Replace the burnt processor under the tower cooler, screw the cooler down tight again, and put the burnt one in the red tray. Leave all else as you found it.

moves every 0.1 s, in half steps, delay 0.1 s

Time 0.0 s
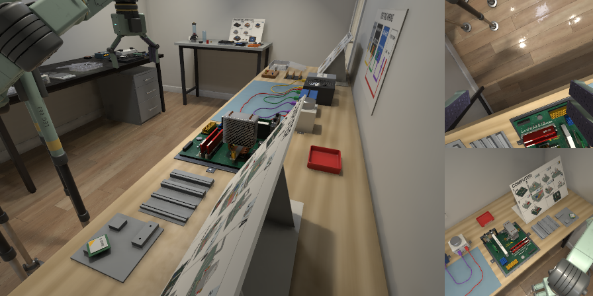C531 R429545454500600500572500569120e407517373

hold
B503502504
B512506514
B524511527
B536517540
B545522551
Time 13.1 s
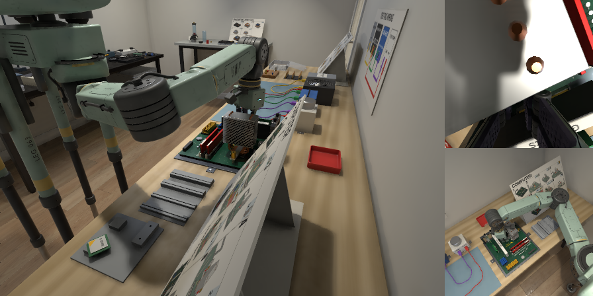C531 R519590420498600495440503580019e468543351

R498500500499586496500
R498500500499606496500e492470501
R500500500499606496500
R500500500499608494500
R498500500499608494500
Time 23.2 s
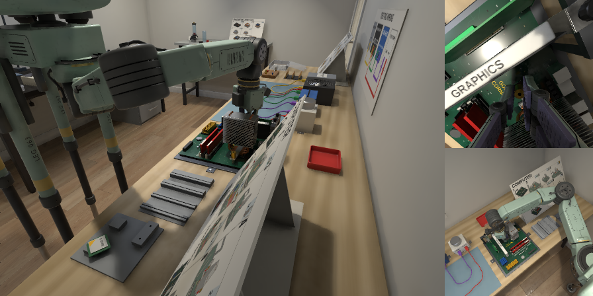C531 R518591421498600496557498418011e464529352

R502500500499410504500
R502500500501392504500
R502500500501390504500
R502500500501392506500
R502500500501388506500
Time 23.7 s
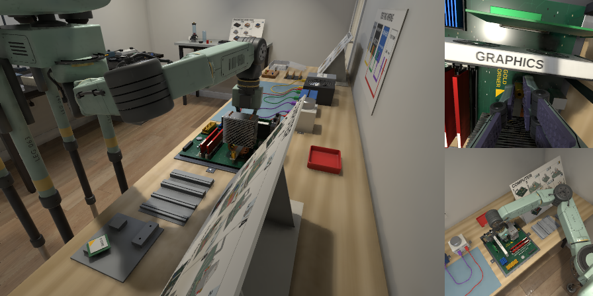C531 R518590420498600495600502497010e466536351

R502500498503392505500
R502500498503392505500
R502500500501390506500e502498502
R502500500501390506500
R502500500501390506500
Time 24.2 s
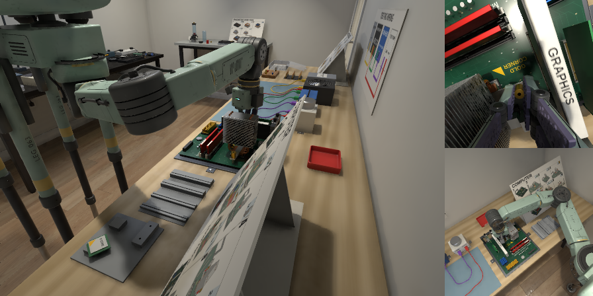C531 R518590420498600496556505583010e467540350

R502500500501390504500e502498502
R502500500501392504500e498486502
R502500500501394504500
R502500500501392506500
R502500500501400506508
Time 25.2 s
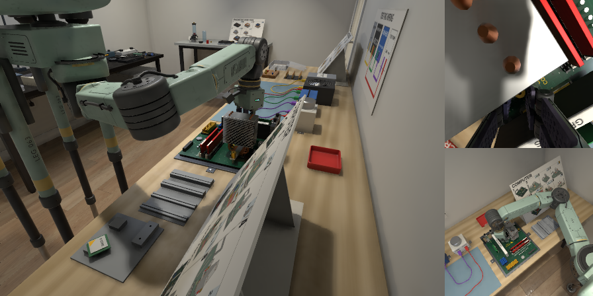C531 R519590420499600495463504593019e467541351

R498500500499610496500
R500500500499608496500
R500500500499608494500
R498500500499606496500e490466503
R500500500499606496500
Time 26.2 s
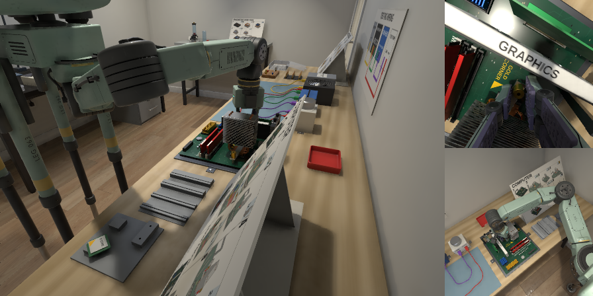C531 R518590421498600496600501491019e464529352

R500500500497606495500e502502500
R500500502497606493500e502506498
R502502502499602494489
R500500498500564498500
R500498500500512500500
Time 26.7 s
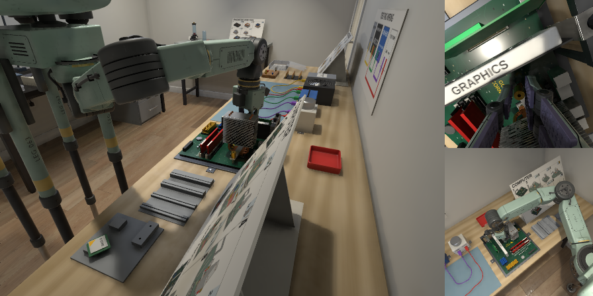C531 R519590421498600496557497418013e463527353

R500500500500456502500
R500500500501412504500
R498500500501394504500
R500500498501392504500
R500500498501392506500
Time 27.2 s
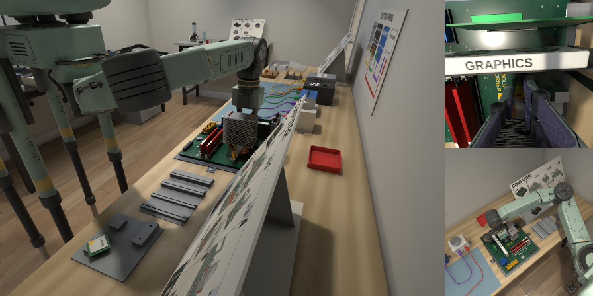C531 R518590421499600495597500478012e465533351

R500500498503392507500
R502500498503394505500
R502500500501392504500
R502500500501392506500
R502500500501390506500e506508503
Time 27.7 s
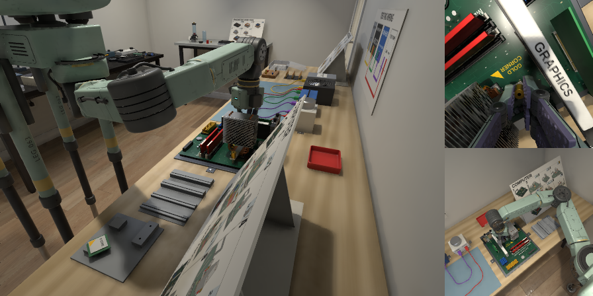C531 R518590420499600495571504570011e467540350

R502500500501392506500e500490502
R502500500501392504500
R502500500501392506500
R502500500501394506500e500492502
R502500500501392506500
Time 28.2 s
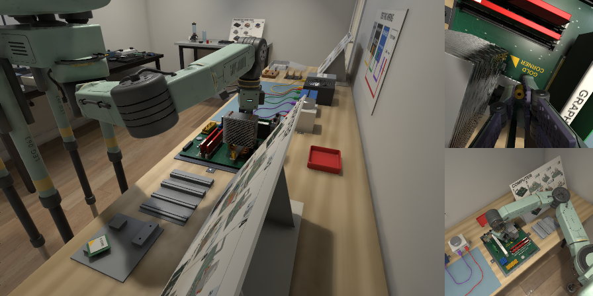C531 R519590420498600496477504597010e467540350

R502500500501400504510e502506500
R502500500502438502508
R500500500500488500500
R500500500498544498500
R500500500498586498500
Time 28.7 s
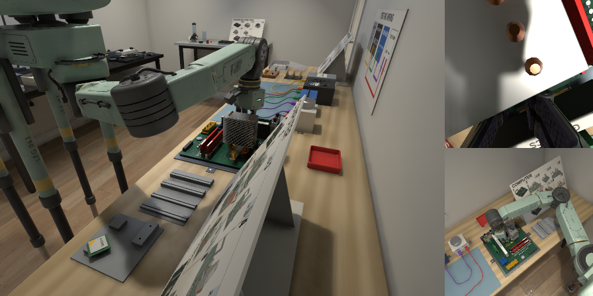C531 R519590420499600495454503589019e467540350

R498500500499604496500
R500500500499610496500
R498500500499608496500
R500500500497606493500
R498500500497608493500
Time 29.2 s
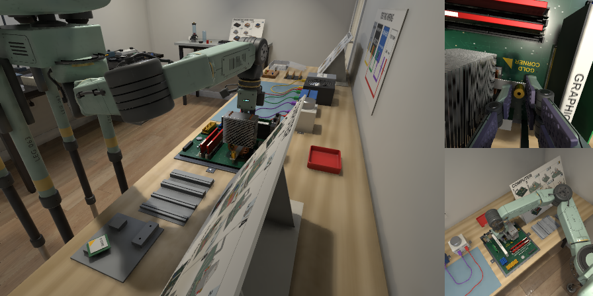C531 R519591420499600495551505586019e465533351

R498500502499608496500
R500498500501610496500
R500498500499608494500e498496500
R500500500499606494500
R500502502499606496500e500500500
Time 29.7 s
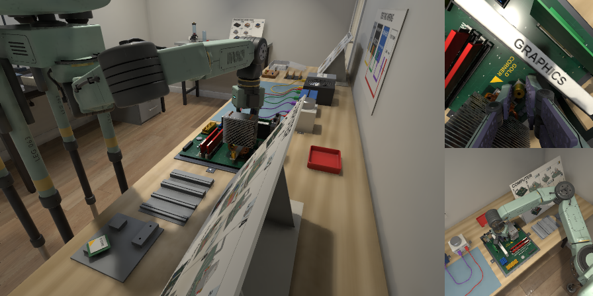C531 R518590420498600495599502512019e464528352

R500500500499610496500e502504500
R502500500499610494500
R502500500497608493500e500500500
R500498500499598496489e504506501
R500500500500560498500
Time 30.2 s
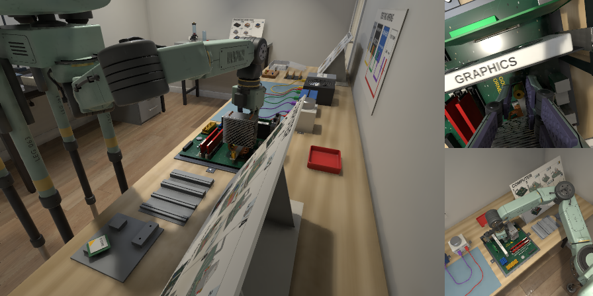C531 R519590421498600495564498423019e464529352

R500500500
hold
hold
hold
hold
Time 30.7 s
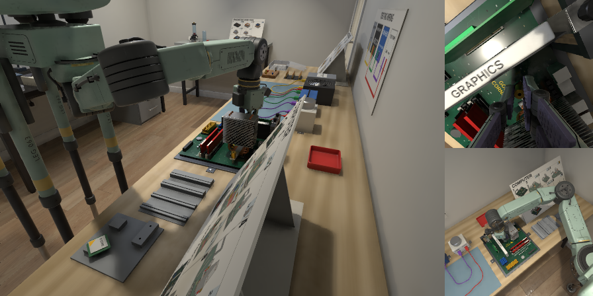C531 R518590421498600496557498418011e464528352

R502500500500454502500
R502500500501408504500
R502500500501392504500
R502500500501390504500
R502500500501390504500
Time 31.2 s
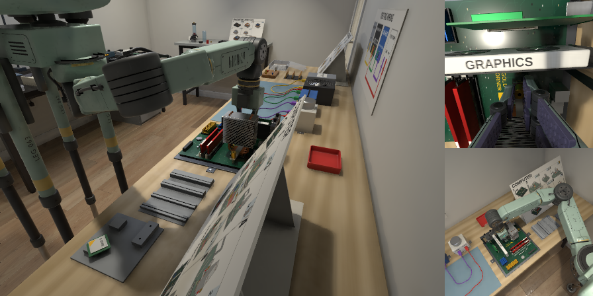C531 R518590420498600495599501487010e465534351

R502500498503390507500
R502500498503392507500
R502500500501390504500
R502500500501388504500e504506503
R502500500501390506500e500494502
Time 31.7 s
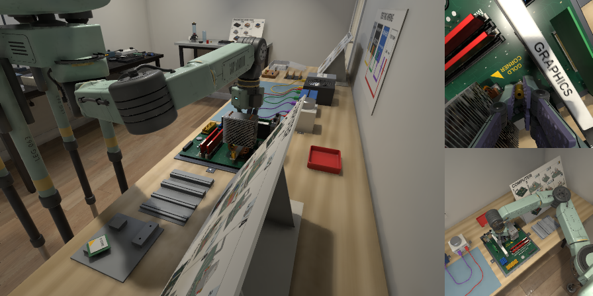C531 R518590420499600495571504571010e467539350

R502500500501392506500
R502500500501392506500
R502500500501392506500e500492502
R502500500501392504500
R502500500501390504500e504504503
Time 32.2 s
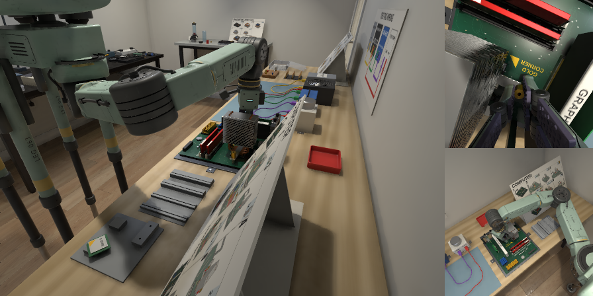C531 R519590420499600496477504597010e467540350

R502500500501400506510
R502500500499440504508
R500500500500488500500
R500500500498544498500
R500500500499586496500
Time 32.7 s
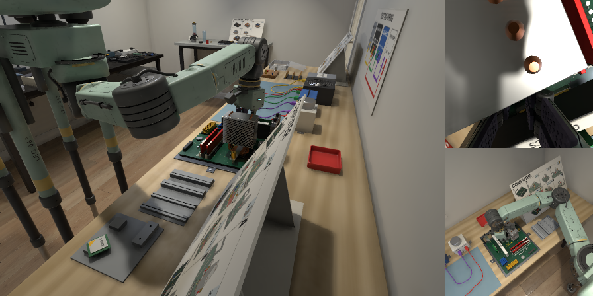C531 R519590420498600495455504589019e467541351

R500500500499604496500
R498500500499610496500
R498500500499608494500
R498500500499606494500
R500500500499610496500
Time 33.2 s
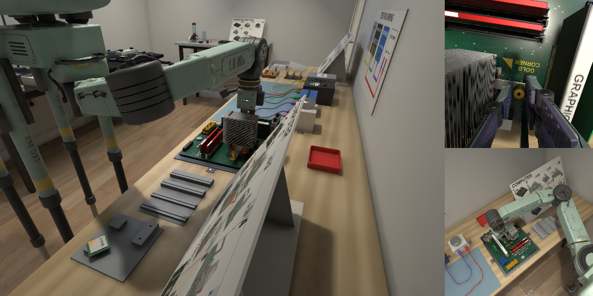C531 R519590420499600495543505590019e465534351

R500500500499608496500
R500500500499608496500
R500498502499606494500
R500500500499608494500e498498500
R500500500499608496500
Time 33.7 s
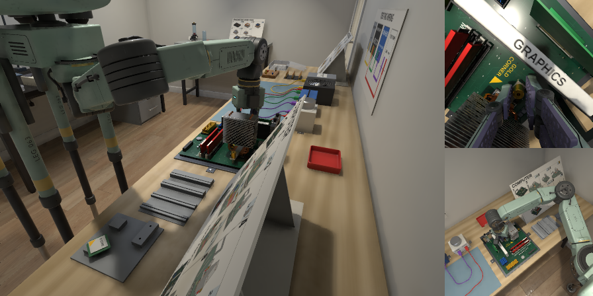C531 R518590420498600496600502502019e464528352

R500502500499608496500e502504500
R500498502497608495500e502502500
R500500502499608494500
R502500500499600494489e502508498
R500500500498564498500
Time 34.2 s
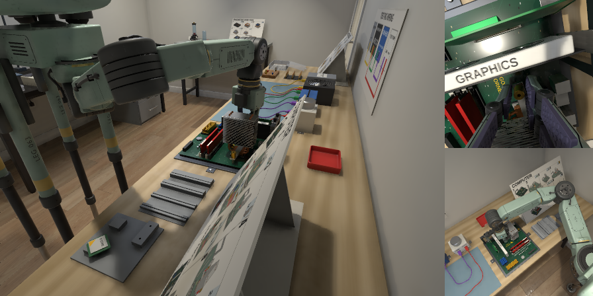C531 R519590421499600495564497423017e464528352

R500500500500512500500
R500500500500456502500
R500500500501414504500
R498500500501394504500
R500500498501392504500e509534495
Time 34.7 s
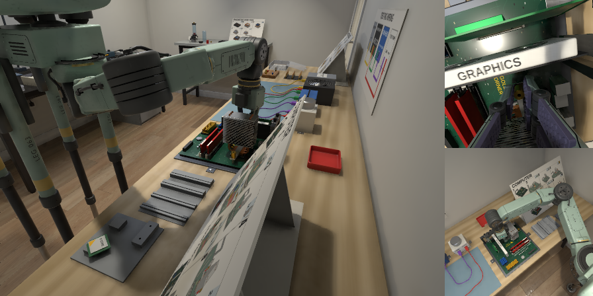C531 R518590421498600495591499458011e465533351

R500500498501392504500
R502500500501392506500
R502500500501390506500
R502500498503392507500e502508500
R502500498503394507500e498494500
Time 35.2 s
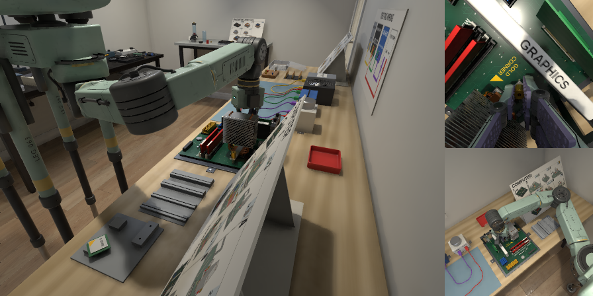C531 R518590420498600495584504555010e467540350

R502500500501392506500
R502500500501392504500
R502500500501392504500e500494502
R502500500501390506500e499486504
R502500500501392506500
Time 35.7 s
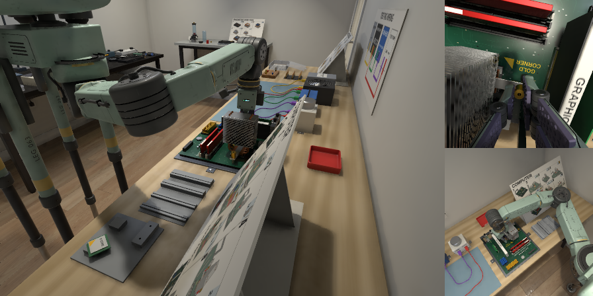C531 R519590420498600496487504599010e467540350

R502500500501394504500
R502500500501400504510
R502500500500438502508
R500500500500488500500
R500500500498542498500
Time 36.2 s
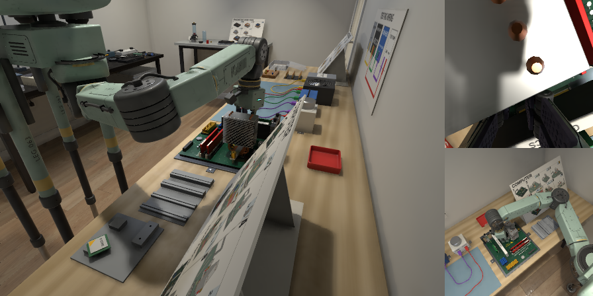C531 R519590420499600496441503581019e468543350

R500500500498580498500
R500500500499596496500
R498500500499600496500
R498500500499600496500
R500500500499602496500
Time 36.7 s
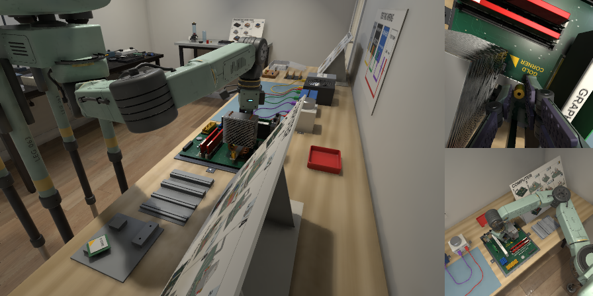C531 R519590420498600495518505598019e466538351

R500500500499600496500
R500500500499600494500
R498500500499600494500
R498500500501600496500
R500500500501600496500
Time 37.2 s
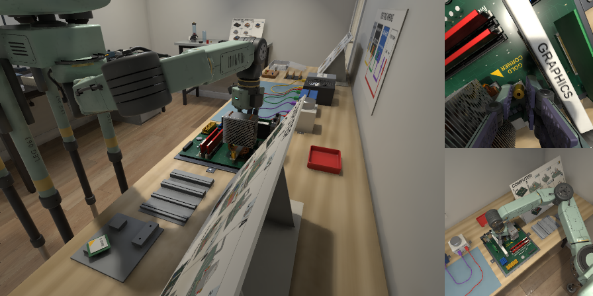C531 R518591420498600496590503543019e464531351

R500498500503602494500e490488497
R500500500503602494500e495504493
R500500500503600496500
R500500502505602497500e495502495
R500500500505594497488e495512491
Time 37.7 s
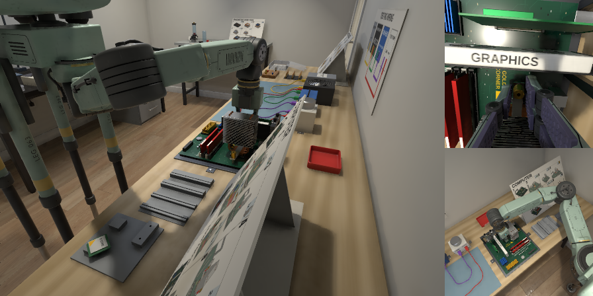C531 R518590420500600499587500451019e462529350

R500500500502554498500
R500500500500508500500
R502500500500454500500
R502498500500412500500
R502498498500392500500
